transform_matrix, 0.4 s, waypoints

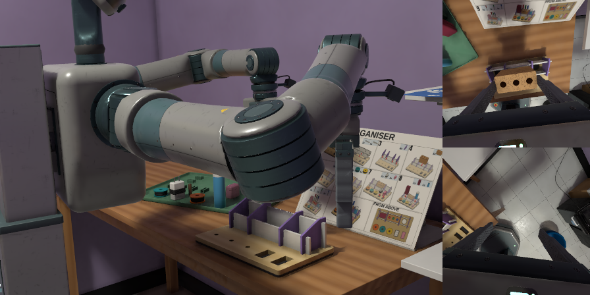R 349 -481 971, 0 0 -100, -63 -78 0, 128. L 507 1 944, 1 -6 -100, 20 -98 6, 111. Base. Camera -253 -1191 1269, 45 87 -20, 88 -47 -4
right matrix: 0.779 -0.627 0.003 0.349 -0.627 -0.779 -0.001 -0.481 0.003 -0.001 -1.000 0.971; gripper: 0.128
left matrix: 0.980 0.200 0.013 0.507 0.201 -0.978 -0.061 0.001 0.000 0.062 -0.998 0.944; gripper: 0.111
base: 0.000 0.000 0.000

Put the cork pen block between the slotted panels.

right matrix: 0.779 -0.627 0.004 0.349 -0.627 -0.779 -0.001 -0.481 0.003 -0.002 -1.000 0.971
left matrix: 0.980 0.199 0.016 0.501 0.199 -0.977 -0.074 -0.019 0.001 0.075 -0.997 0.917; gripper: 0.100
